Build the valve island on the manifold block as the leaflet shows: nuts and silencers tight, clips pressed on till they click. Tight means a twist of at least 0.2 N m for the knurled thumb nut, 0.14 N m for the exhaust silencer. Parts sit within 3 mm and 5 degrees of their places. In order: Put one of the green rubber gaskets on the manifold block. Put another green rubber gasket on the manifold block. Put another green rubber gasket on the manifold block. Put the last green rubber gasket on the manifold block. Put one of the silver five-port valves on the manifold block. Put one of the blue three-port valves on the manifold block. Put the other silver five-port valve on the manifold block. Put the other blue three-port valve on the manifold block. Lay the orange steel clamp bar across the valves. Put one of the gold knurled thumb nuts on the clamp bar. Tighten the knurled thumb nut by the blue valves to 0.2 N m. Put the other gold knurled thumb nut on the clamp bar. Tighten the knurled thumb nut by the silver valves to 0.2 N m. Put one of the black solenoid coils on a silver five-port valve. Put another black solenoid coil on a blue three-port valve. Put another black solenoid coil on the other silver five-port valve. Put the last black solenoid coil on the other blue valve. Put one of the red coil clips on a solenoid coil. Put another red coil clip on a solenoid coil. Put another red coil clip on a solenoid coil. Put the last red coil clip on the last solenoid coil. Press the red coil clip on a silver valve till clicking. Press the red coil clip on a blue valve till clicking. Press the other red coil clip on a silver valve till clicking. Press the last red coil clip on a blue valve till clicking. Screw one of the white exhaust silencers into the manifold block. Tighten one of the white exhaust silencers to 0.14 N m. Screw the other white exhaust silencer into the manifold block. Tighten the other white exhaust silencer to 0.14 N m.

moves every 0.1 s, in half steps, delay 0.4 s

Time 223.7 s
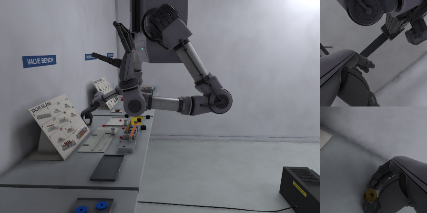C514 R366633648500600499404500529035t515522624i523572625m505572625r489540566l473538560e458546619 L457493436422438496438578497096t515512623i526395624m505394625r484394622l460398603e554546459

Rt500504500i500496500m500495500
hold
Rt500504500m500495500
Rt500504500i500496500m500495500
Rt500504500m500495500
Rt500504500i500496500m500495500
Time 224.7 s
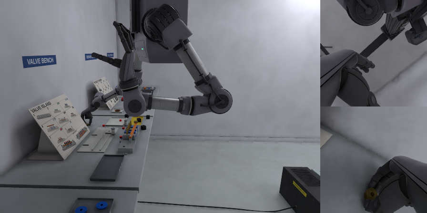C514 R366633648500600500404500529023t515528624i522566625m505564625r489540566l473538560e458546619 L457493436422438496438578497096t515512623i526395624m505394625r484394622l460398603e554546459

Rr500500497
Rt501511497m500495498l500500497
Rt501511497i500495498m500493498r500500497
Rt501513496i500494498m500492497r500500497l500500498
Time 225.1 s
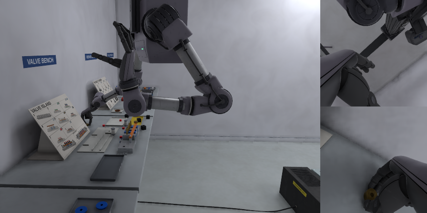C514 R366633648500600500404500529021t515528625i522564625m505563625r489540566l473538560e458546619 L457493436422438496438578497096t515512623i526395624m505394625r484394622l460398603e554546459

Rl500500498
Rr500500497l500500498
R500498500l500500498
R500488500
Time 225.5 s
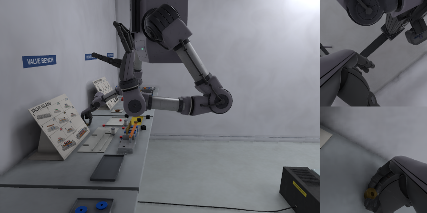C514 R366633648500600500404500529019t515530624i522564625m505563625r489540562l473538557e458546619 L457493436422438496438578497096t515512623i526395624m505394625r484394622l460398603e554546459

R500476500r500501498l500501498
R499458503
R499440503
R501424502t501514496i499493498r500501499l500501498
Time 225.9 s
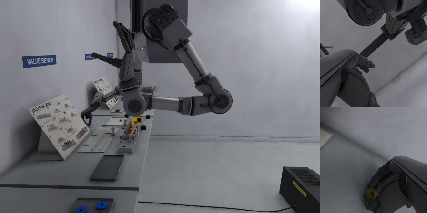C514 R366632648500600500404500529019t515530624i522564625m505563625r489540559l473538554e458546619 L457493436422438496438578497096t515512623i526395624m505394625r484394622l460398603e554546459

R500416500t501516496m500491497
R500416500t501518495i499492498m500490496r500501499l500501499
R500418500t502519494i499491497r500501499
R500432500
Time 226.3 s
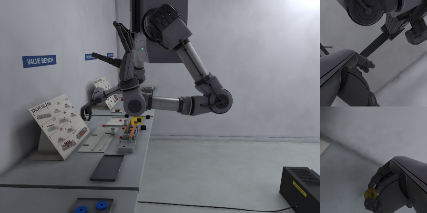C514 R366621648500600500404500529019t515530624i522564625m505563625r488541557l473539552e462542625 L457493436422438496438578497096t515512623i526395624m505394625r484394622l460398603e554546459

R499452498m500489495
R499472498t501515495i499493498m500491496
Rt501513496i500494498
Rm500493497
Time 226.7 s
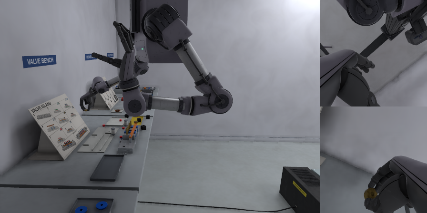C514 R366603648500600500404500529018t515530624i522564625m505563625r488543556l472540551e466527639 L457493436422438497438578497096t515512623i526395624m505394625r484394622l460398603e554546459

hold
B499501500
B496504500
B491510500
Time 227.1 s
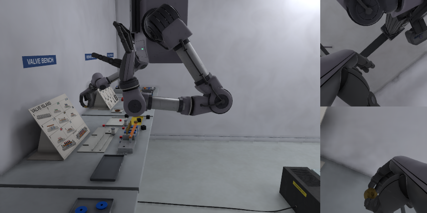C514 R366598648500600500404500529019t515529624i522564625m505562625r488543556l472540551e466518645 L457493436422438496438578497096t515512623i526395624m505394625r484394622l460398603e554546459

B486517500
B480524500
B474530500
B469536500
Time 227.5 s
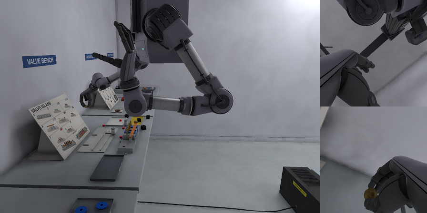C514 R367598648500600500404500529019t515530624i522564625m505563625r488543556l472540551e466518644 L458493435422438496438578497096t515512623i526395624m505394625r484394622l460398603e554546458

B465541500
B461545500
B459547500
B458549500
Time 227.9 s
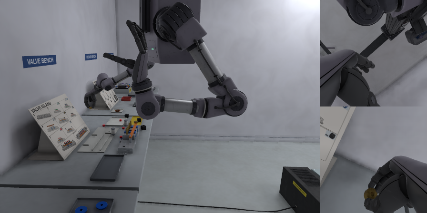C514 R380598639500600500404500529019t515530624i522564625m505563625r488543556l472540551e477518637 L470493427422438496438578497096t515512623i526395624m505394625r484394622l460398603e565546451

B456552500
B456551500
B456551500
B458549499
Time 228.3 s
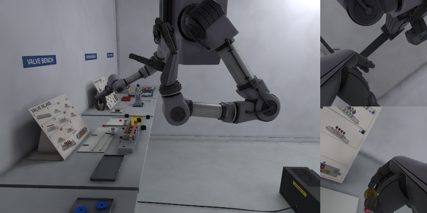C514 R402598624500600500404500529019t515530624i522564625m505563625r488543556l472540551e498518623 L492493412422438496438578497096t515512623i526395624m505394625r484394622l460398603e586546437

B461546499
B464542500
B467539500
B471534500
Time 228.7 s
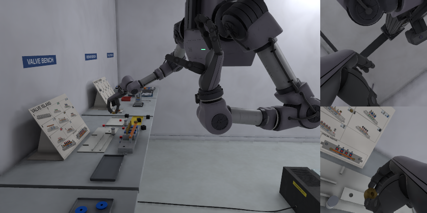C514 R427599607500600500404500529019t515530624i522564625m505563625r488543556l472540551e523518606 L518493395422438496438578497096t515512623i526395624m505394625r484394622l460398603e611546420

B477527500
B483520500
B489513500
B494507500
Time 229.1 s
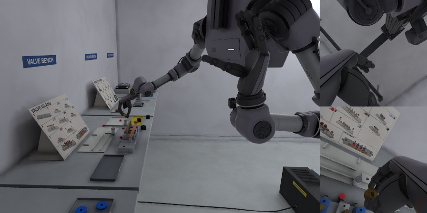C514 R448599594500600500404500529019t515530624i522564625m505563625r488543556l472540551e545518592 L538493381422438497438578497096t515512623i526395624m505394625r484394622l460398603e632546406

hold
hold
hold
R500500500
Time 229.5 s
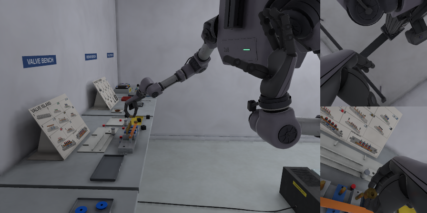C514 R456599588500600500404500529019t515530624i522564625m505563625r488543556l472540551e555518585 L546493375422438497438578497096t515512623i526395624m505394625r484394622l460398603e643546399

hold
hold
R499502489500488500500
R498504476500476500500
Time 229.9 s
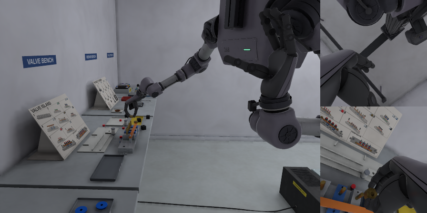C514 R456598588500600500404500529019t515530624i522564625m505563625r488543556l472540551e555518585 L546493375422438497438578497096t515512623i526395624m505394625r484394622l460398603e643546398

R498504467500468500500
R499504464500464500500
R499504464500464500500t502514496m500492496
R499506464500464500500t502516495i499493498m500491496
R498506462498464501500t502518495i499492498m500490496
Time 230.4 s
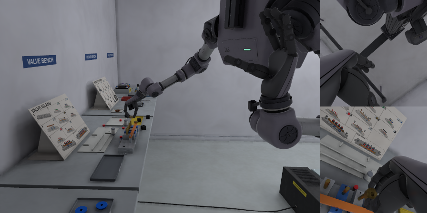C514 R456599586500600500402500521019t515530624i522564625m505563625r488543556l472540551e556519584 L546493375422438497438578497096t515512623i526395624m505394625r484394622l460398603e643546398

R496504463498464501500t502519494m500490496
R496504463500462500500
R499504464500462500500t501518494
R499504464500464500500
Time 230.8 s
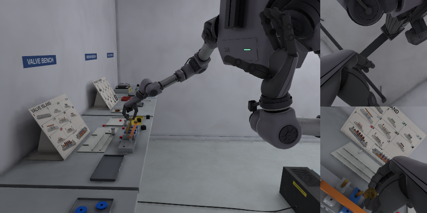C514 R456600578500600500400500493019t516529624i522564625m505562625r488543556l472540551e555519584 L546493375422438496438578497096t515512623i526395624m505394625r484394622l460398603e643546398

R497504465500464500500
R496506463499462498500
R499506464499462498500
R499504464500464500500
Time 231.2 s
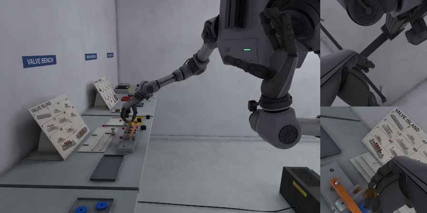C514 R455601569499600500406499466018t516530624i522564625m505562625r488543556l472540551e552521583 L546493375422438496438578497096t515512623i526395624m505394625r484394622l460398603e643546399

R497504465500464500500
R498506467500462500500
R499506473500464500500
R501506481500464500500
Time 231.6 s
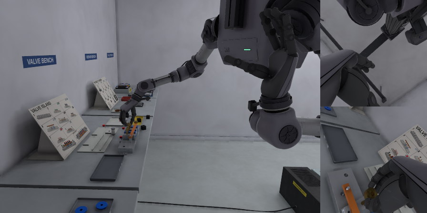C514 R455603561500600499420500441018t516530624i522564625m505563625r488543556l472540551e549525579 L546493375422438496438578497096t515512623i526395624m505394625r484394622l460398603e643546399

R503504489500464500500
R503504496500464500500
R504506498500462500500
R504506498502462499500
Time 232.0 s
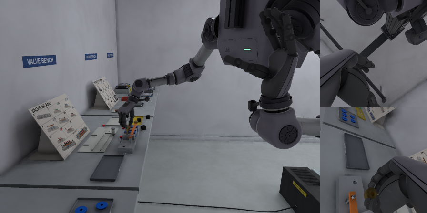C514 R454604554500600499439499420018t516530624i522564625m505563625r488543556l472540551e544530574 L546493375422438496438578497096t515512623i526395624m505394625r484394622l460398603e643546399

R504506500502464499500
R504506500499464498500
R504504500499464498500
R504504498502464499500
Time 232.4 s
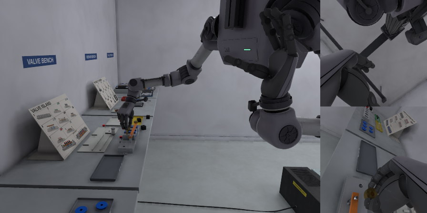C514 R455605553499600499464499407018t516530624i522564625m505563625r488543556l472540551e538533570 L546493375422438496438578497096t515512623i526395624m505394625r484394622l460398603e643546399

R506506499502464499500
R504506500500464500500
R504506500500462500500
R504506498502462499500
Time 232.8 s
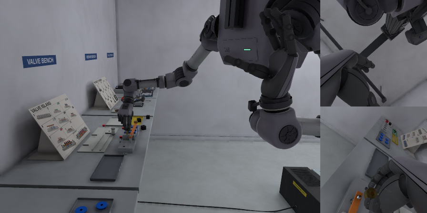C514 R456606552500600499491499400018t516530624i522564625m505563625r488543556l472540551e531536564 L546493375422438496438578497096t515512623i526395624m505394625r484394622l460398603e643546399

R504506498502464499500
R504504498502464499500
R504504500502466499500
R504504498500470500500
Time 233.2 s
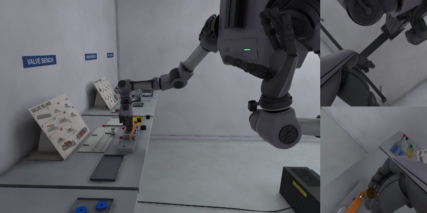C514 R457608552500600499520499402018t516530624i522564625m505563625r488543556l472540551e523537557 L546493375422438496438578497096t515512623i526395624m505394625r484394622l460398603e643546399

R504504498500474500500
R502502499502486499500
R500500500502496499500
hold
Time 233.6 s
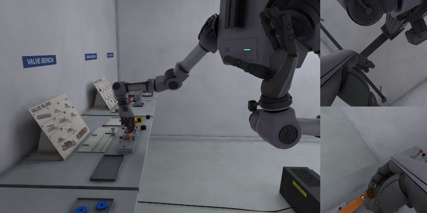C514 R458609552500600500546500411018t516530624i522564625m505563625r488543556l472540551e516537550 L546493375422438496438578497096t515512623i526395624m505394625r484394622l460398603e643546399

hold
hold
hold
hold
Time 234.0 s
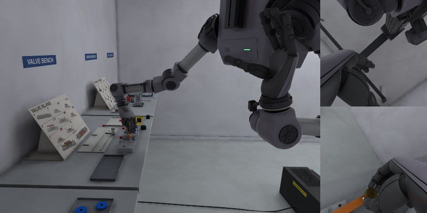C514 R459609552500600500556500417018t516530624i522564625m505563625r488543556l472540551e514537547 L546493375422438496438578497096t515512623i526395624m505394625r484394622l460398603e643546398

R499500503
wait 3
R500508500498498501500
R500516500496498502500
R500516500
R500512500
